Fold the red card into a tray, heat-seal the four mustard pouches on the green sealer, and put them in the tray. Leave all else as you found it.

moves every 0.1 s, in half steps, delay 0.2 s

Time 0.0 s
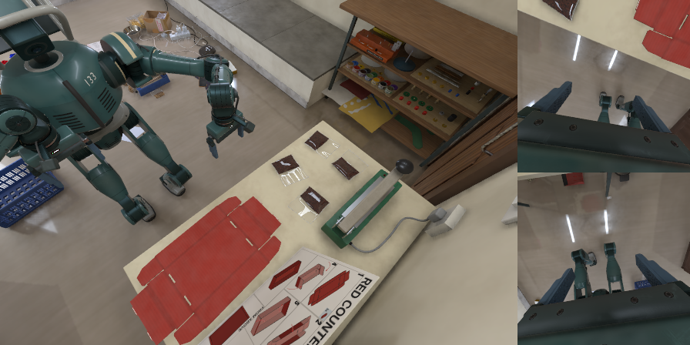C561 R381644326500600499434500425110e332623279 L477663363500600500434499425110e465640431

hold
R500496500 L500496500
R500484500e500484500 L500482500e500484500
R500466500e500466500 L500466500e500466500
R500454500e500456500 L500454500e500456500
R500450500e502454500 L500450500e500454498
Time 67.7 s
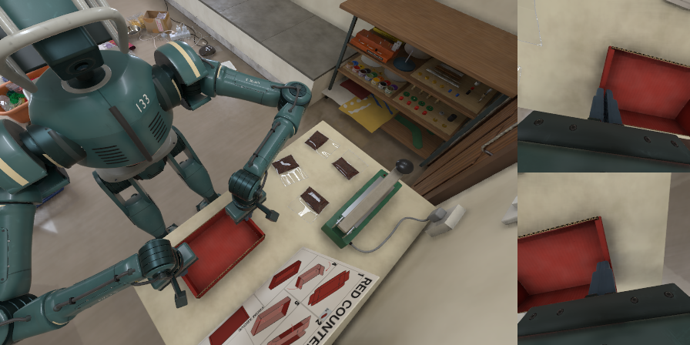C561 R452681266500600499427500432000e383636237 L495677306500600500427500432000e528620373

L497520495
L499522496
L500522498
L500520498
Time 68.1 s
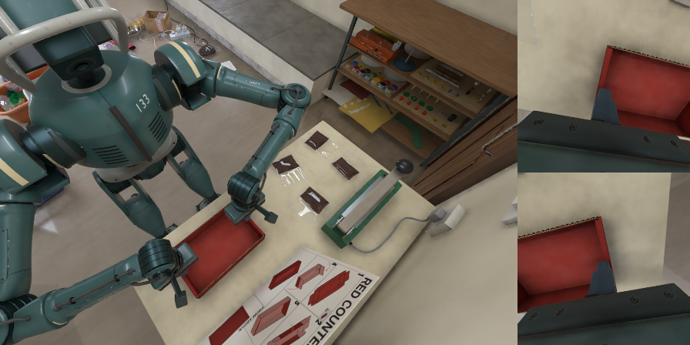C561 R452681266500600499427500432000e383636237 L494679305500600500427500432000e528621372

L500520498
hold
hold
L502518500
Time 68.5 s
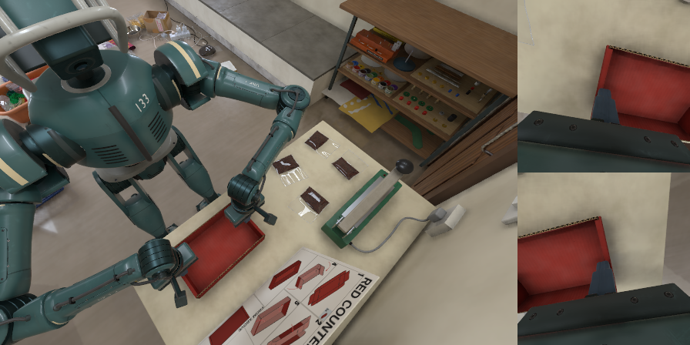C561 R452681266501600499427500432000e383636237 L494682305500600500427500432000e528623372

hold
R498516498 L502514500
R497498497 L502496500
R498474498502500500540 L503474503500500500500
R503444507497500495540 L501444506495500495500
R504424519491500492540e516452491 L497422512488500489500
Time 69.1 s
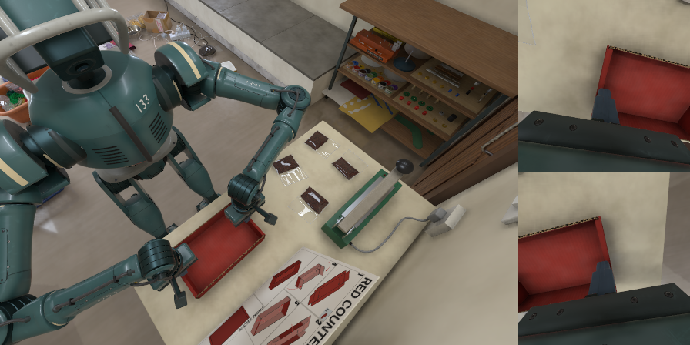C561 R452680266500600500427500432000e383636237 L494680305500600500427500432000e528622372

R512426531486498487540e524436491 L494420517479498481500
R516434538485498485540e528432494 L496424520474498476500
R514446538484498486540e529442498 L496436520476500478500
R512456531488500489540e526458502 L495450515481500482500
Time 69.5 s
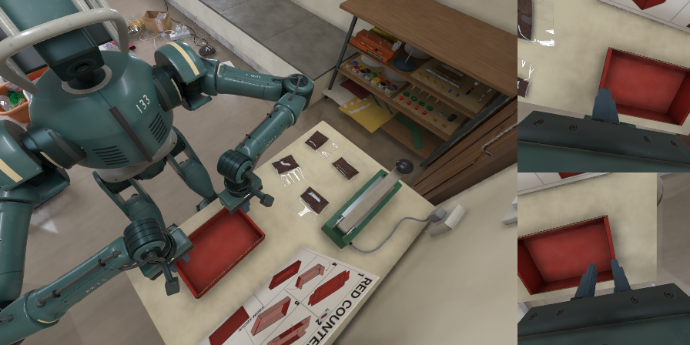C561 R454665270507599492427500431032e386627235 L493664308511599489427500431000e529615375

R507476516493500494540 L496472507490498490500
R503494505498500498540
R500502500500500500540 L500502500500500500500
R500502500500500500538 L500502500
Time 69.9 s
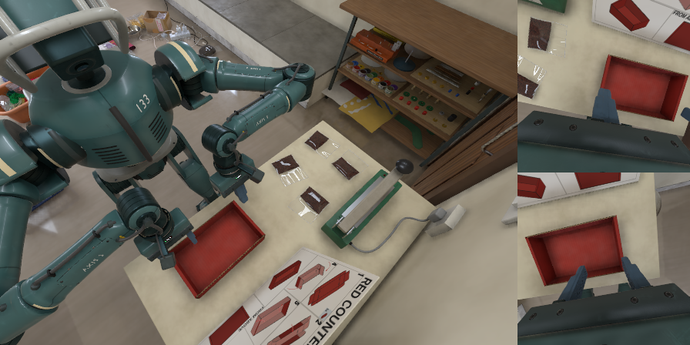C561 R455657276514598485428500431068e391618235 L493655310521595477428500431000e530610380

hold
hold
hold
hold
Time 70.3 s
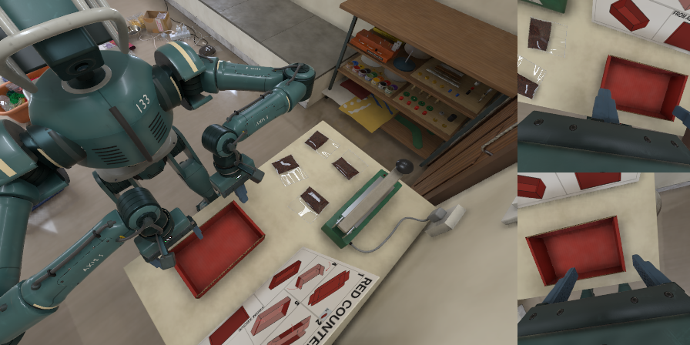C561 R456657276514598485427500431104e391618236 L493655310521595477428500431000e530610380

B500501500
B500503500
B500506500
B500509500
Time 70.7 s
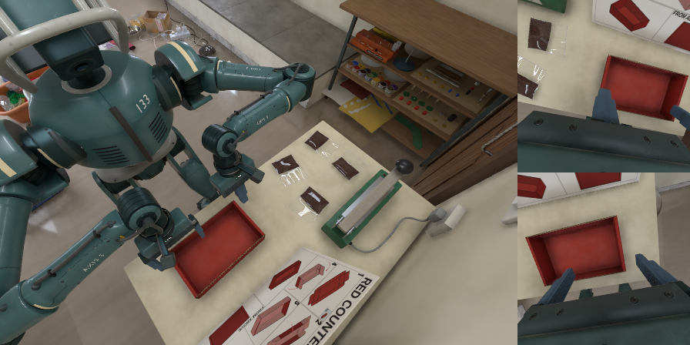C561 R456657276514598485428500431110e392618236 L493655310521595478428500431000e530610380

B500512500
B500515499
B500517499
B500519499
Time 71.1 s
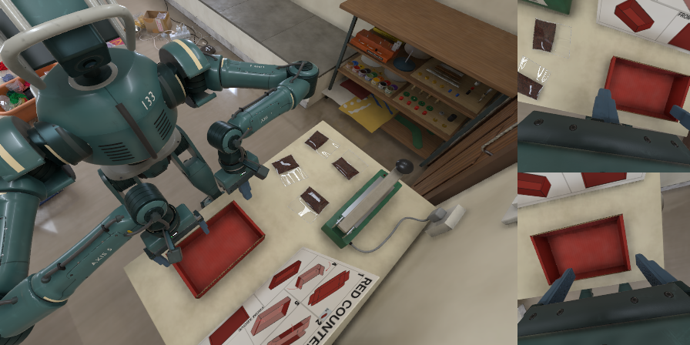C561 R459657279514598485427500431110e394618238 L496655313521595478428500431000e532610382

B500521500
B501524500
B501526499
B500528499
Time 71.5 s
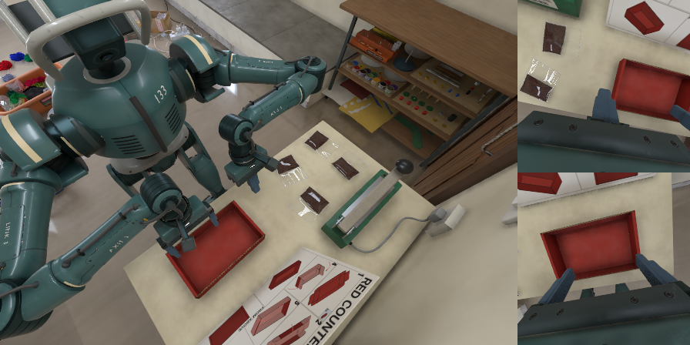C561 R465657285514598485427500431110e400618244 L502655319521595478428500431000e538610387

B500530499
B501532499
B501533499
B500534499
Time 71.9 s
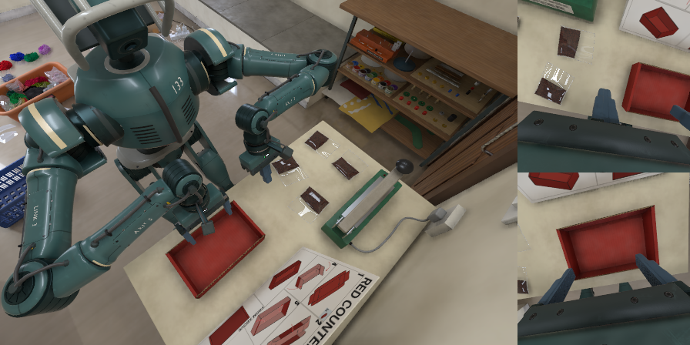C561 R474657293514598485427500432110e408618252 L511655327521595477427500431000e547610395

B500535499
B501537499
B501538499
B501539499
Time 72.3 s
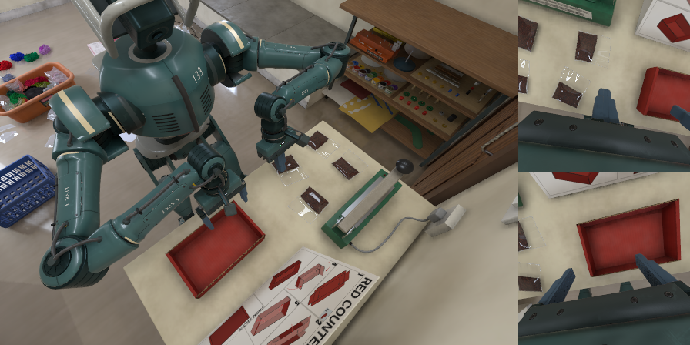C561 R483657302514598485427500432110e419618262 L521655336521595477427500431000e558610405

B501539499
L500500500 B501540499
B500540499
B500540499
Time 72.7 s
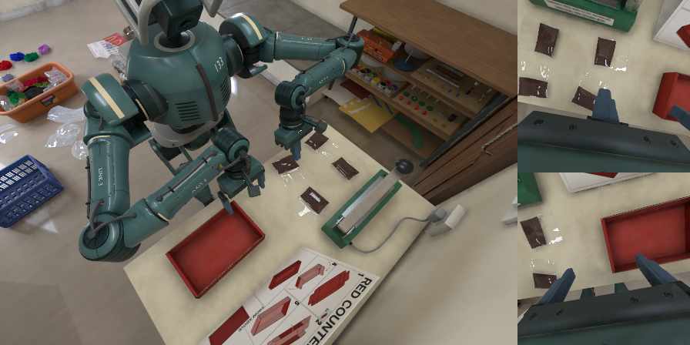C561 R497657314514598485427500432110e431618273 L535655348521595477427500432000e571610416

B501540499
B501539499
B501539499
B500539499
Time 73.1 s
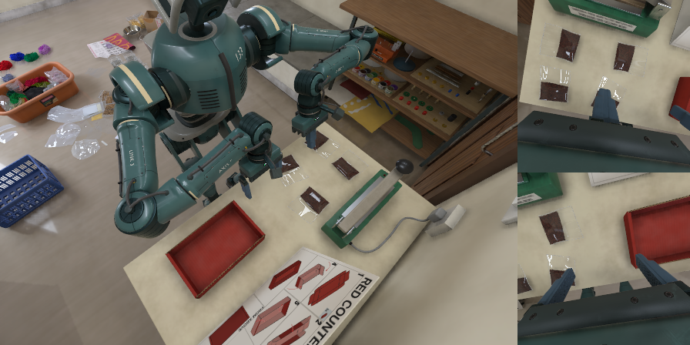C561 R510657326514598485427500432110e444618285 L548655360521595477427500432000e584610427

B500537499
B501536499
B501535499
B501534499
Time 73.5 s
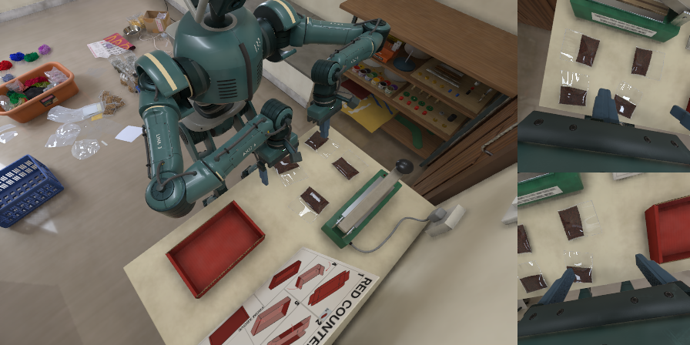C561 R522657337514598485426500432110e456618296 L560655371521595477427500432000e596610438

B500532499
B500531499
B501529499
B501526499
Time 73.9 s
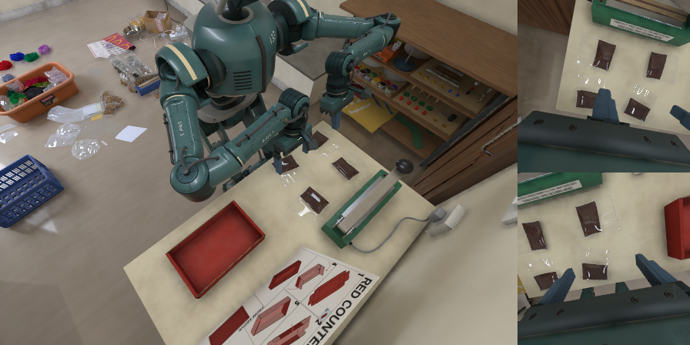C561 R533657346514598485426500433110e467618306 L571656380521595477426500432000e608610447

B500524499
B500522499
B500520499
B501518500
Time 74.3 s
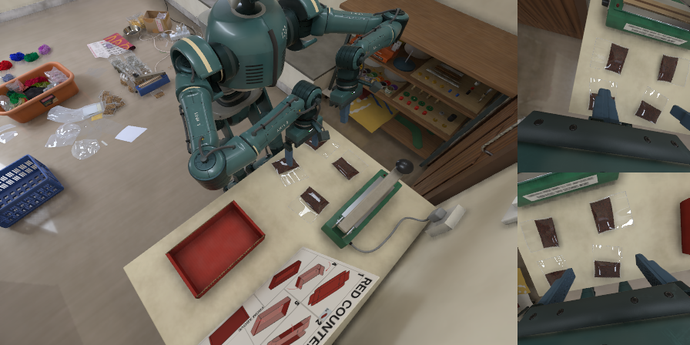C561 R541657354514598485426500433110e475618314 L579656387521595477426500433000e617610455

B501515500
B500513500
B500510500
B500507500
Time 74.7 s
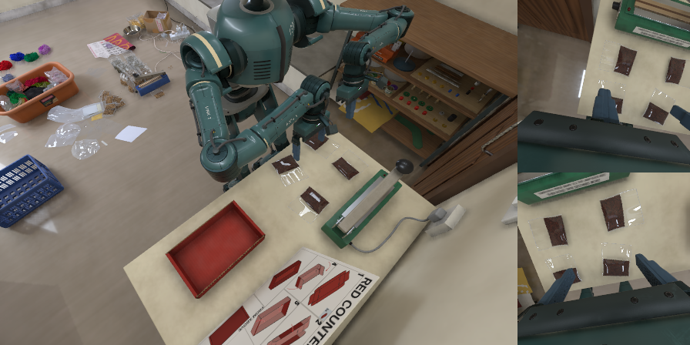C561 R547657358514598485426500433110e481618319 L585656392521595477426500433000e623610460

B500504499
hold
hold
hold
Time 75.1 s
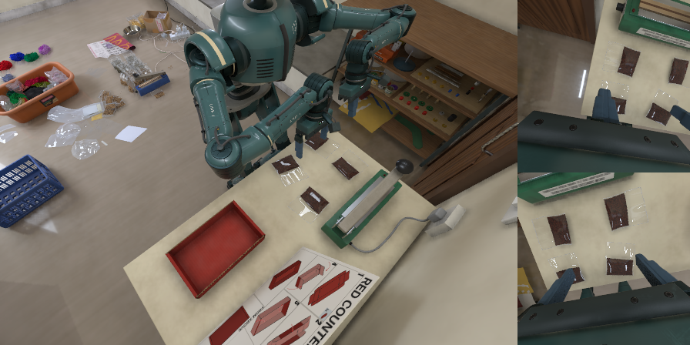C561 R548657360514598485426500433110e483618321 L587656394521595477426500433000e625610462

hold
R474522507507514506500 L512502490500514502500
R448546515516526512500 L525506481499530506500
R433566518521534515500 L534508475498540510500
R434574521521534515500 L539508471498546510500
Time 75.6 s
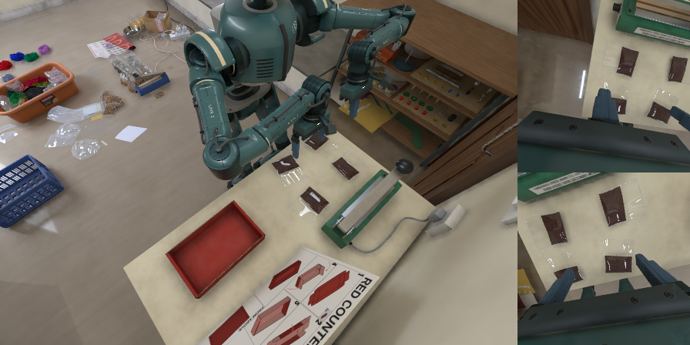C561 R545661361510599488421500438110e482619321 L588656392518595475421499438000e625610463

R454566515514524509500 L542510468498550510500
R478550508507510504500 L542510468498550510500
R493528503 L542510468496550511500
R498510500 L542510466494550509500
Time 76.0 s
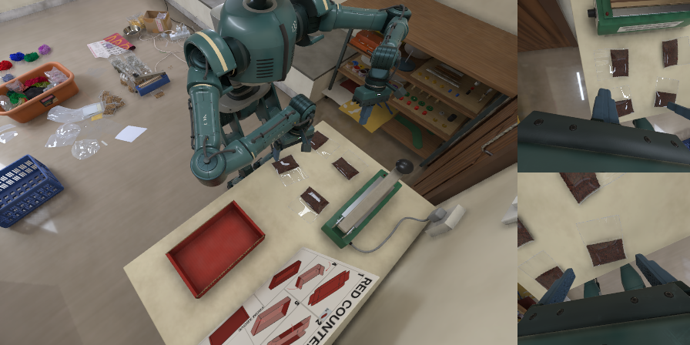C561 R533675365501600499410500456110e472628321 L596658385501596471405491469000e626614470

L544512466492550507500
L544514465492550507500
R502500500500502502500 L545516463489550506500
L545516463485550503500
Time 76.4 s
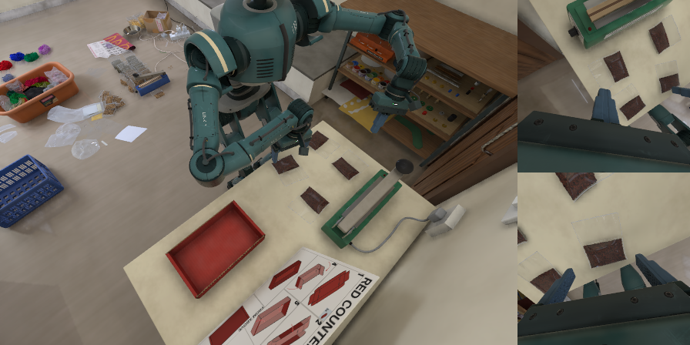C561 R533677365500600500410500456110e471630321 L606660378482594469402483506000e626617469

R500500500500500500500 L547518461482548500500
L547518461480546500500e493514464
L548520459476546499500e491512463
L548520459472542496500
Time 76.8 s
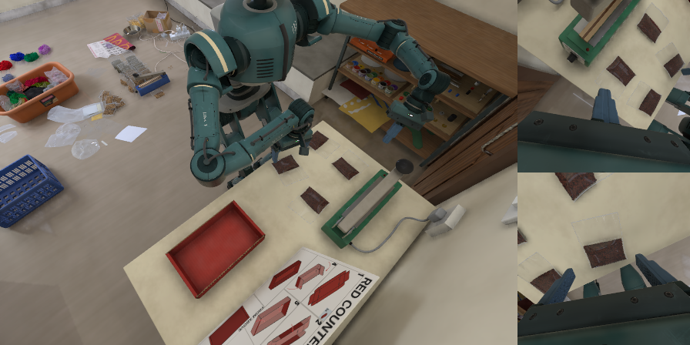C561 R533677365500600500410500456110e472630321 L616664369468589467411484542000e625622463

L542520464474536497500
L533514472480528498500
L517508485490516498500
L506502493496506499500
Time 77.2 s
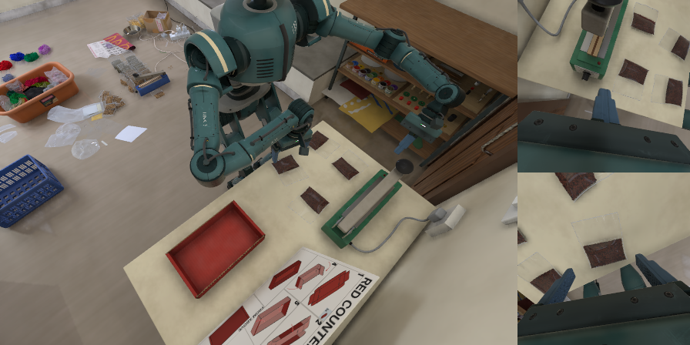C561 R533677365500600500410500456110e471630321 L625667362460584462426494566000e622625454

hold
hold
R500516500500498500500 L503472503
R498536502500496500500 L505440505
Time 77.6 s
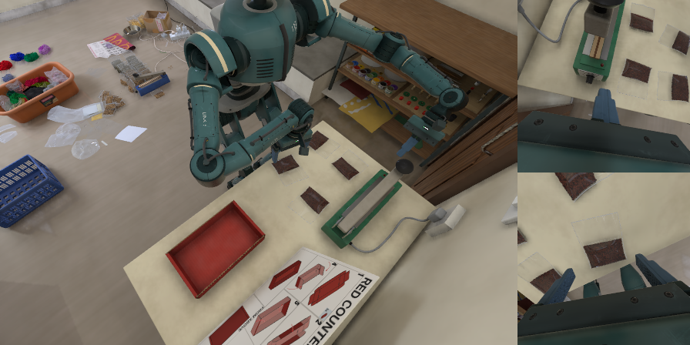C561 R533677365500600500410500456110e471630321 L627668360457582462431498572000e621626450

R495552503500496500500 L505414505
R495558503500496500500 L503406503
R496552501500496500500 L495408485503500497500
R498542500 L482424461505500495500e486448452
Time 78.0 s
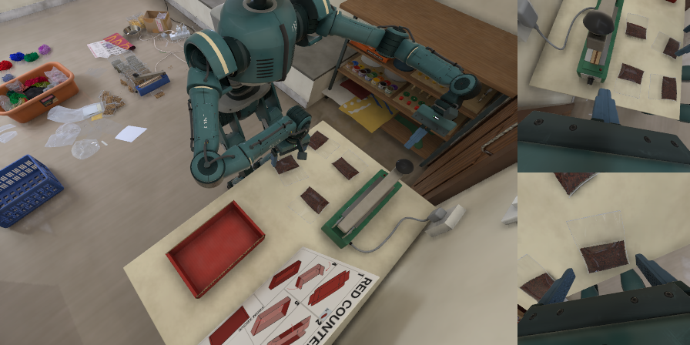C561 R532684365500600500411500454110e470634322 L628657360457582461431498572000e622622450

R498532500 L465454435508500491500
R500522500500500500488 L457484423508500490500
R500512500 L459500426508500491500
L466502440506500493500
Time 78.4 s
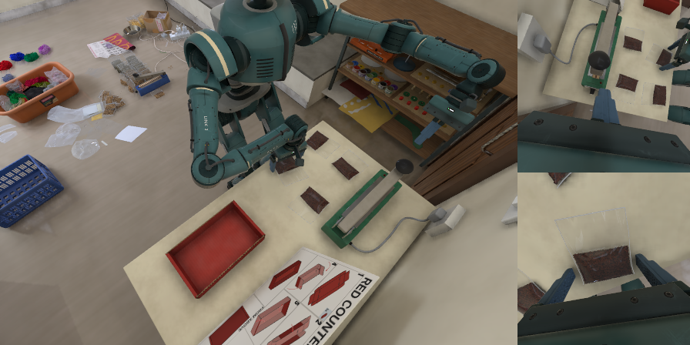C561 R532694365500600500412500453110e469638323 L624641353461585464430498572000e619612441

L480500467503500495500
L494500489
hold
R500500500500500500489
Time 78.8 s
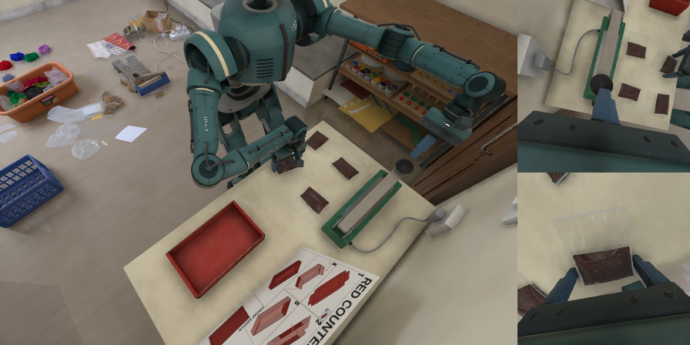C561 R532695365500600500412500453098e469639323 L617641340466588469431498572000e611608427

hold
hold
R500500500500500500497
R500500500500500500490
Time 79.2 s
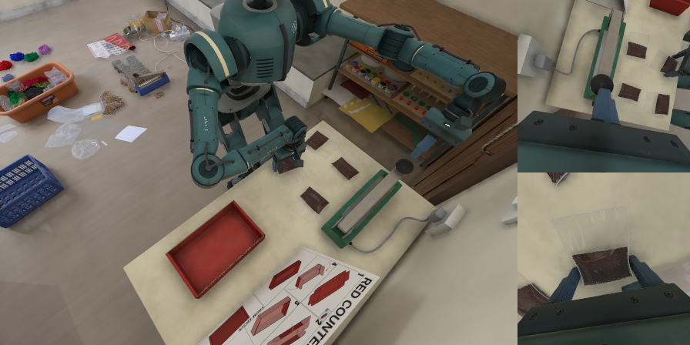C561 R532695365500600500412500453087e469639323 L617641340466588468430499572000e610608427

hold
R500500500500500502497
hold
hold
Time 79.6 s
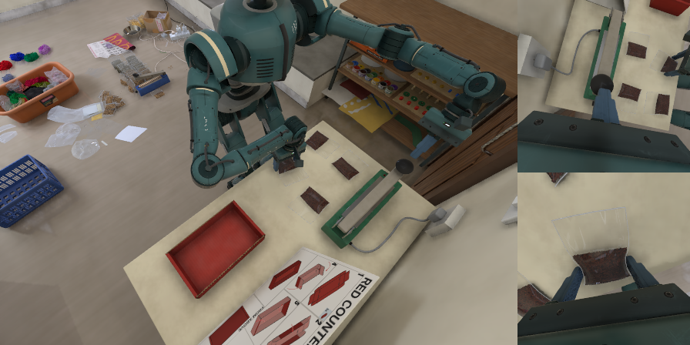C561 R532695365500600500412500453076e468639323 L617641340466588468430499572000e610608427

R500494500498500498500
R500486500497500497500
R500474500493500496500e508480493
R500468500489500496500e509482494
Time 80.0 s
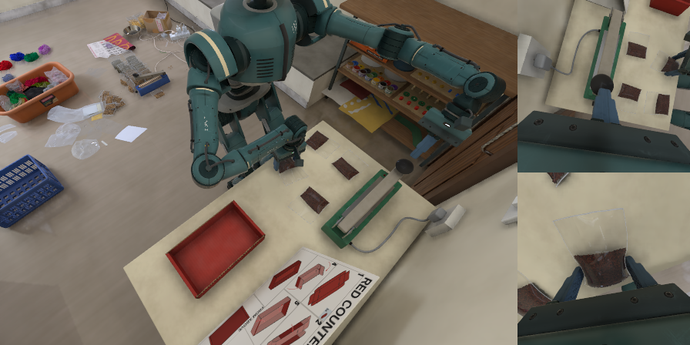C561 R532694365501600499412500453076e469638323 L617641340466588468430499572000e610608427

R500478500e507490497
hold
R500500500500500500500
R500500500
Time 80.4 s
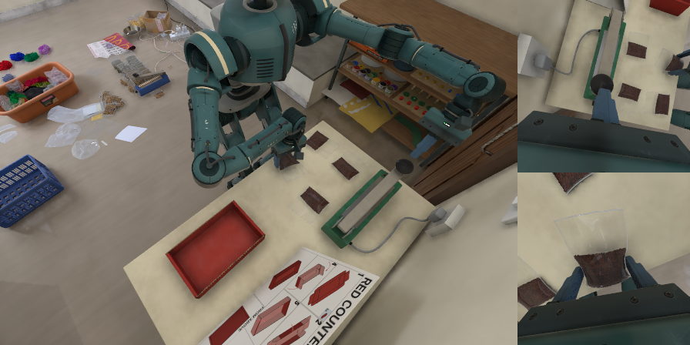C561 R532689365503600494412500453076e470635322 L617641340466588468430499572000e610608427

hold
hold
R500484500497500497500
R502466498491500496500
R517452497489498494500
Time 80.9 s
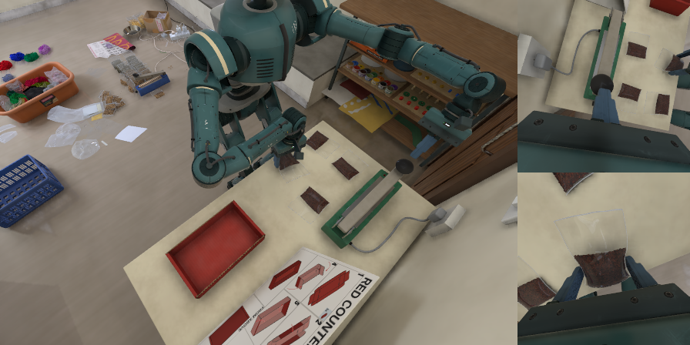C561 R532689365503600494412500453076e470635322 L617641340466588468430499572000e610608427

R534450495489494494500
R558464488491492496500
R579482484496490499500
R590492482500488500500
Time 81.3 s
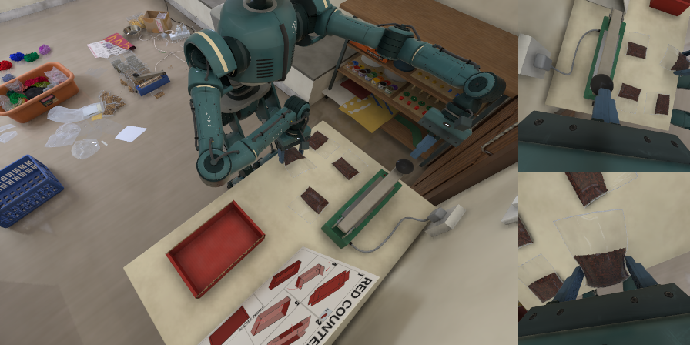C561 R537679364508599486413500451076e475631322 L617641340466588468430499572000e610608427

R590494482500488498500
R590494480500488498500e556486516
R590494480500488498500e555484518
R590496482498488498500
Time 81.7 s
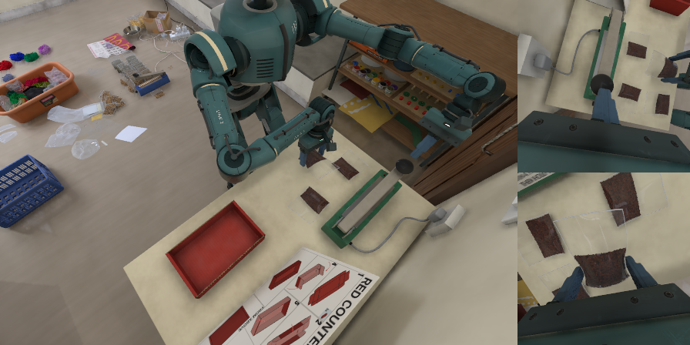C561 R553677361509599486417500444076e487630324 L617641340466588468430499572000e610608427

R588496482498488500500
R579496484500488500500
R566496488500490498500
R537498491
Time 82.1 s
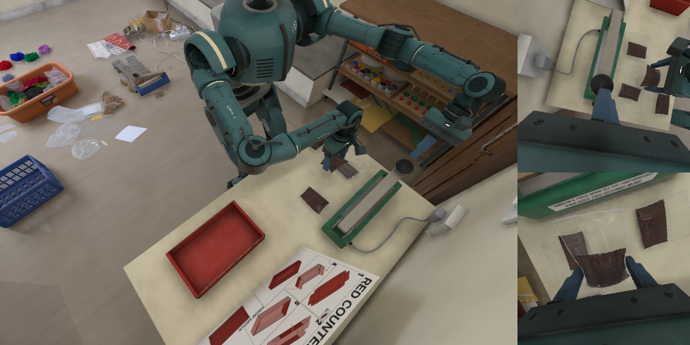C561 R575676357510599486423499436076e500627329 L617641340466588468430499572000e610608427

R513498497
hold
hold
hold
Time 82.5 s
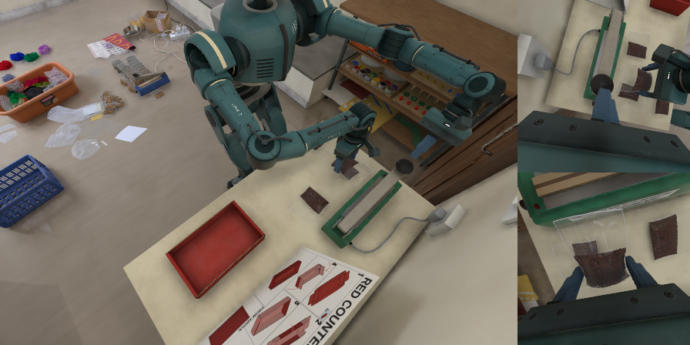C561 R582676355511599487425500434076e506626333 L617641340466588468430499572000e610608427

R507502487502500502500
R514504474503500503500 L498500500
R520504463505500503500 L493502492
R523504458505500505500 L487504485
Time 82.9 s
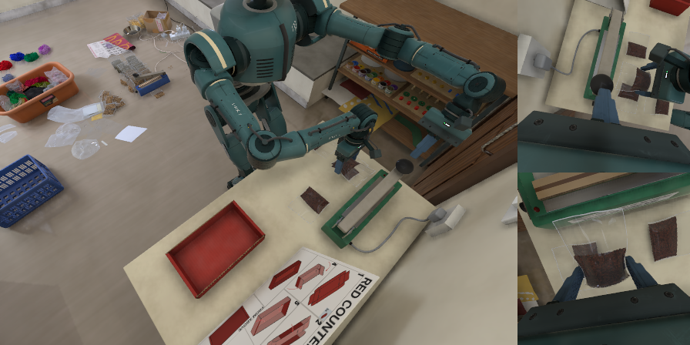C561 R582676354511599487425500434076e506626333 L617641340466588468430499572000e610608427

R524502456505500505500 L480508477
R524502456503498503500 L479508475
R520502455 L478508477
R517504459500500500500 L483506482
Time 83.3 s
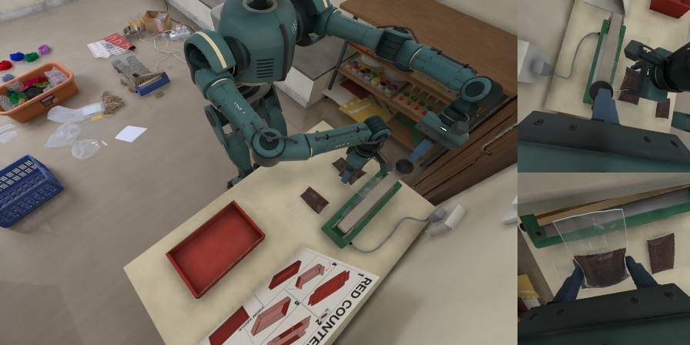C561 R588677344507599492425500434076e509626335 L614642337465588468431499572000e609608424

R513508468 L492504490
R506510481
R502508490
hold
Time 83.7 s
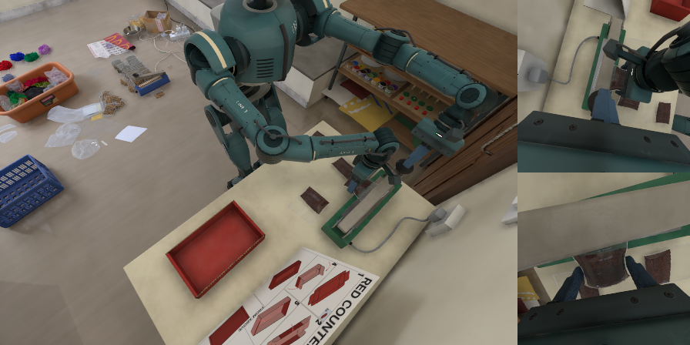C561 R591678337507599492425500433076e512625337 L611643334466588468430499572000e606609421

R500500500
hold
hold
L505514507
L512530513
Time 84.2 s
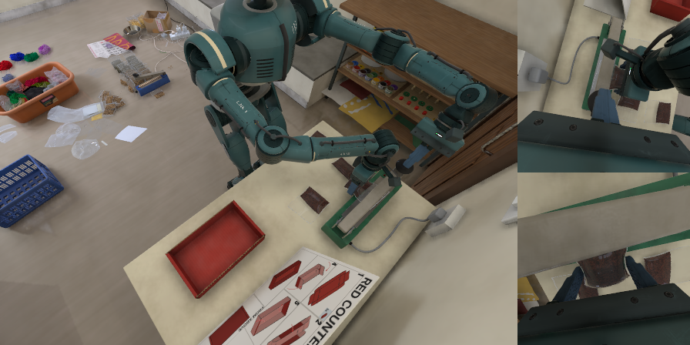C561 R591679336507599492425500433076e512626337 L611643334466588468430499572000e606609421

L515542515
L516550514e515520515
L514556513
L512554511
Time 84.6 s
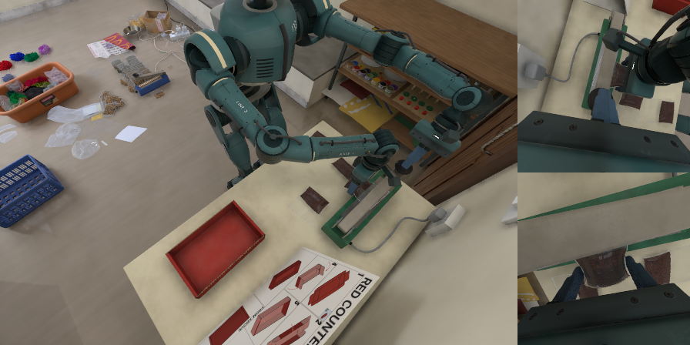C561 R591678336507599492425500433076e512626337 L612647335466588468431499572000e608612423

L509548508502502500500
L507540506
L503538505
L502538502
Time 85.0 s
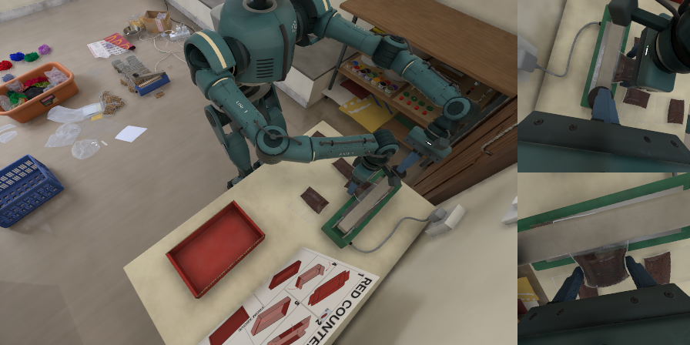C561 R591678336507599492425500433076e512626337 L614658337465588468431499572000e610616426

L502540502
hold
hold
L502540502
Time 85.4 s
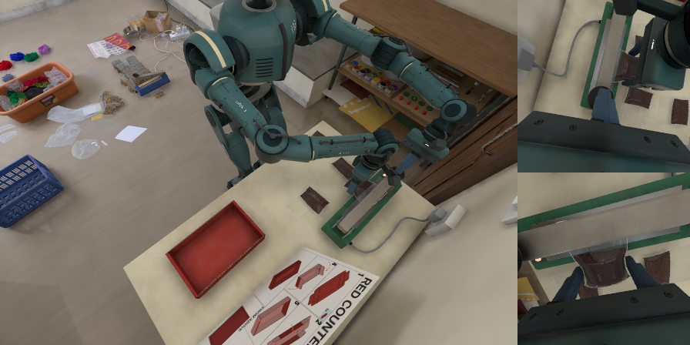C561 R591678336507599492425500433076e512626337 L615659338465587466431500572000e610618426

hold
hold
hold
hold
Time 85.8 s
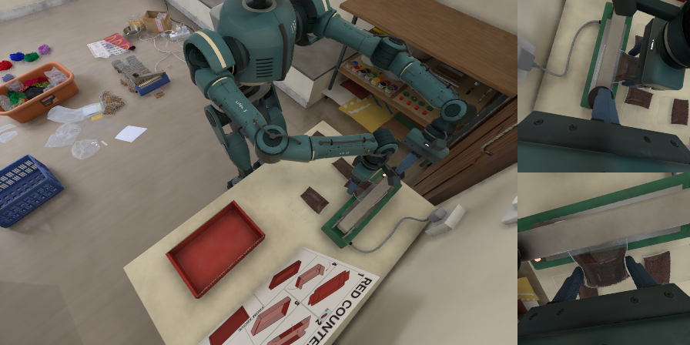C561 R591678336507599492425500433076e512626337 L615659338465587466431500572000e610618426

hold
hold
hold
hold
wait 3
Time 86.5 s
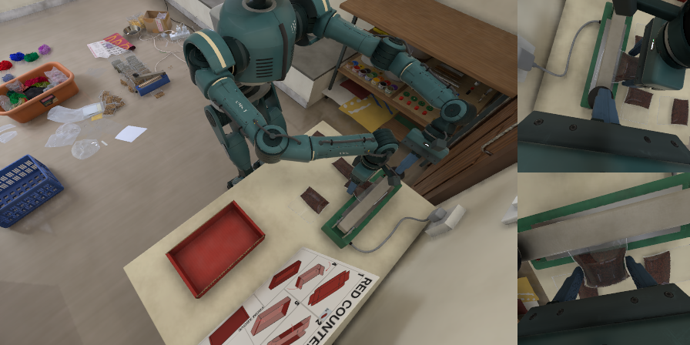C561 R591678336507599492425500433076e512626337 L615659338465587466431500572000e610618426

hold
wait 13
R503504497500500500495 L500514500
L498488500
L493464494
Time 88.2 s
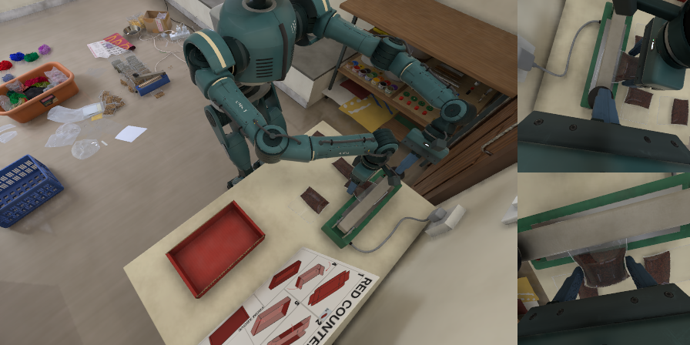C561 R591678336507599492425500433076e512626337 L615659338465587466431500572000e610618426

R500498502500500500497 L490446492
L488446489
R500500502e498492498 L488452489
R490498510 L498462498
